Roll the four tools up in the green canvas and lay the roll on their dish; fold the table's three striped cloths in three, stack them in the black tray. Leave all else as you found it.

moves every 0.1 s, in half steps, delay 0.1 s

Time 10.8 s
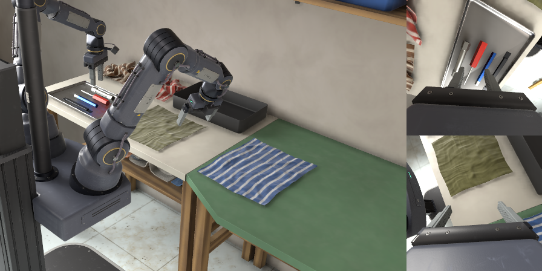C529 R506699634468588535582507557110e485609558 L404708726500600500462500408047e360612673

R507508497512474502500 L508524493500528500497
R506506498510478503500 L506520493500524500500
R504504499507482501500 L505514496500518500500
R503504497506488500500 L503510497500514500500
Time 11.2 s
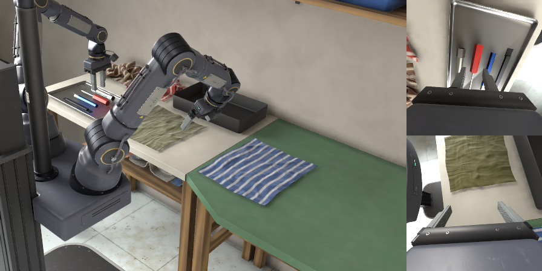C529 R508701634460585535569502573110e490612559 L406714725500600500443500418039e361613675

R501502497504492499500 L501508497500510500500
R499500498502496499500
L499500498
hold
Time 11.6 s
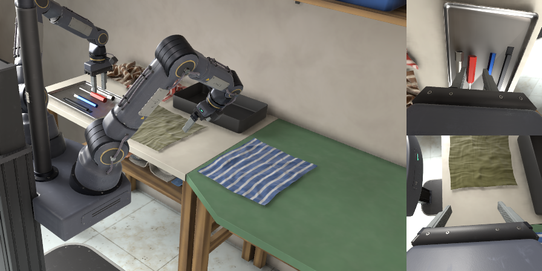C529 R508701634458584535563500577110e491613560 L406716724500600500437500422039e361614676

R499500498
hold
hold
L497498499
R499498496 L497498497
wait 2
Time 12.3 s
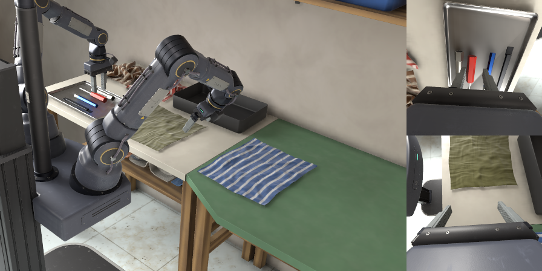C529 R508701634458584535563500577110e491613560 L406716724500600500437500422039e361614676

hold
L495502504
L489506511500502500497
L483514517
L482516520
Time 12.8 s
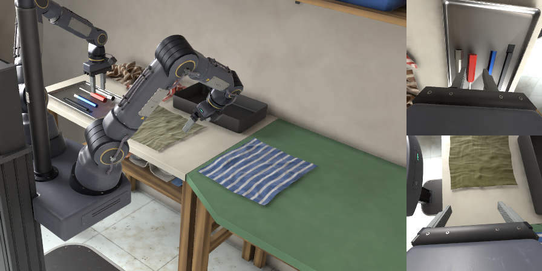C529 R508701634458584535563500577110e491613560 L405717726500600500437500423039e361614677

L484516519
R497498499 L487516512
L491514506
L494510502
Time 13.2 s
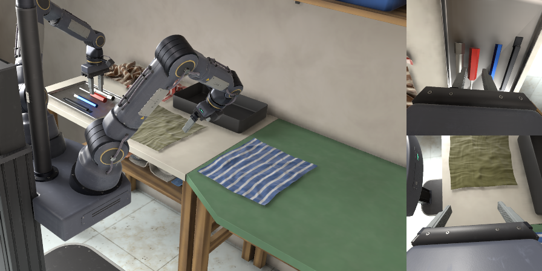C529 R508701634458584535564500577110e491613560 L402721729500600500436500423036e361617680

L498504501502500499497
hold
hold
hold
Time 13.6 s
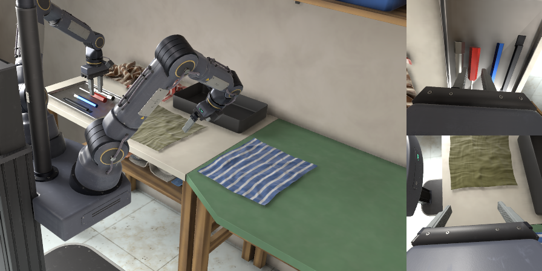C529 R508701634458584535563500577110e491613560 L402722730500600500436500423033e361617680

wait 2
L499502498
L499506498
L497510499
L497512499
L499512498
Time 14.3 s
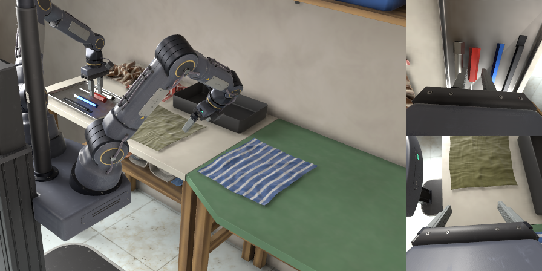C529 R508701634458584535563500577110e491613560 L401723730500600500436500423033e361617681

L499510498
L499510498
L499510498
L499510498499498498500
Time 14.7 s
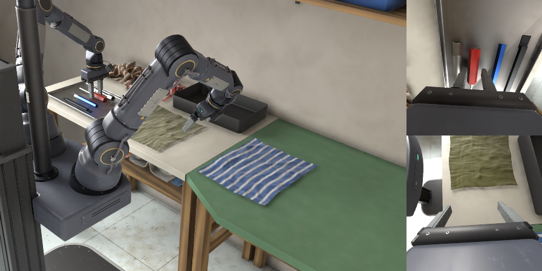C529 R508701634458584535563500577110e491613560 L401726729500600500436500423033e362618682

L500510500
L500508500
hold
hold
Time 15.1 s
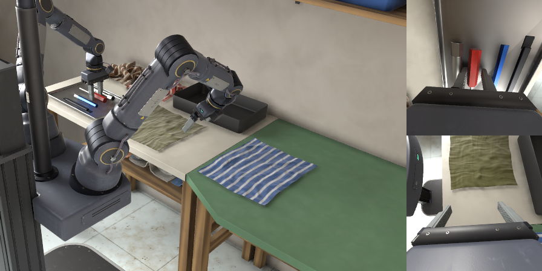C529 R508701634458584535563500577110e491613560 L402728730501600500437500422033e362619683

L499500498500500500477
hold
hold
hold
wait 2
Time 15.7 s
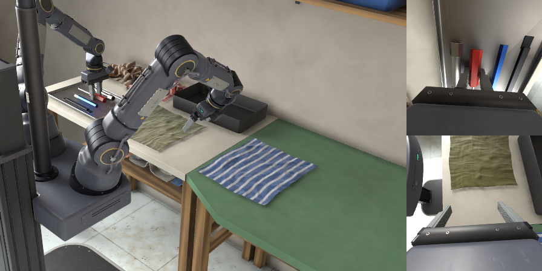C529 R508701634458584535563500577110e491613560 L402728729500600500437500422024e362619683

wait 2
L499482498500502500500
L501464497
L510448487
L522444474
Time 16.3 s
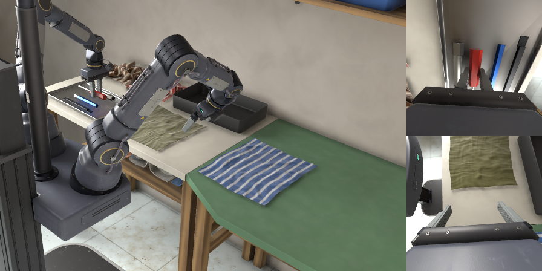C529 R508701634458584535563500577110e491613560 L402723729500600500437500423024e362618681

L539452457501500502500
L552466442
L560480435
L562492430
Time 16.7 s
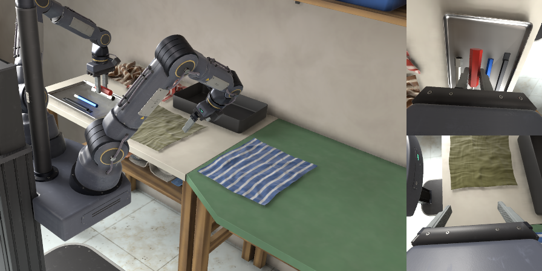C529 R508701634458584535563500577110e491613560 L411714719499600500437500423024e362613675

L562500430
L562500428
L562500428
L562500428
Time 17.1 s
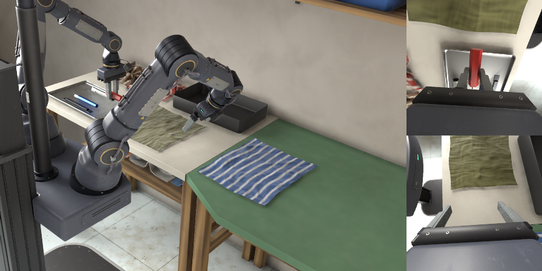C529 R508701634458584535563500577110e491613560 L424714705499600500437500423024e367611673

L562498430
L560498431
L560500429
L560500431
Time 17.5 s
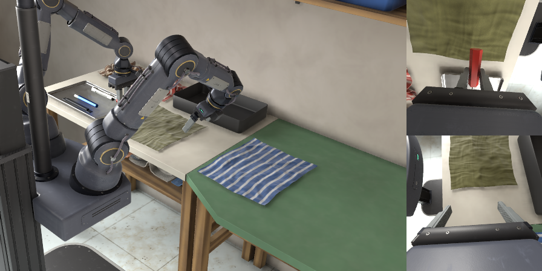C529 R508701634458584535563500577110e491613560 L437714690499600500437500423024e375611671

L562500430
L560500431
L560502431
L560504435499500498500
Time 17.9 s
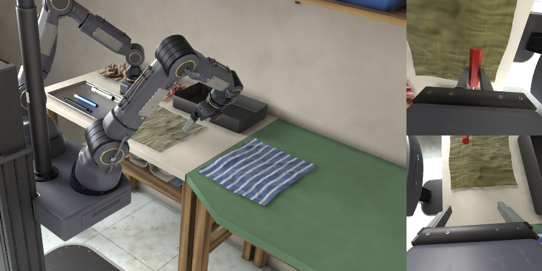C529 R508701634458584535563500577110e491613560 L451715675499600500437500423024e385612669

L555514444
L548524448
L535532462
L524532475
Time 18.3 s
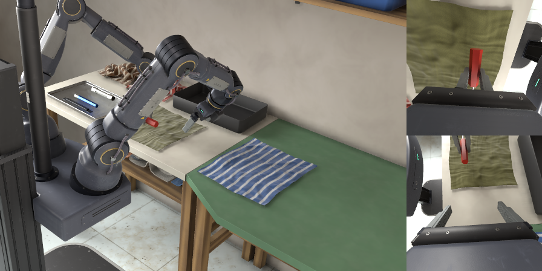C529 R508701634458584535563500577110e491613560 L462719663499600500437500423024e397615666

L516528485
L507520491
L502510495
hold
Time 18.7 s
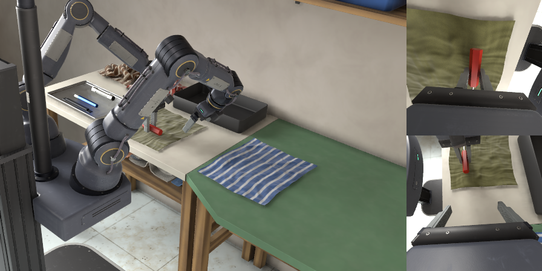C529 R508701634458584535563500577110e491613560 L466724660500600500437500423024e403618665

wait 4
L498500501
L498504501
L498506501
L498504501
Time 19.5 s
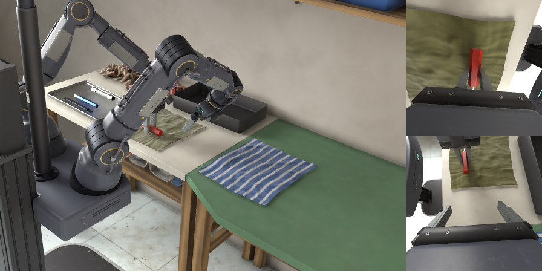C529 R508701634458584535563500577110e491613560 L466725660500600500437500423024e404618665

L498504501
L498504501
L497506499
L497504499
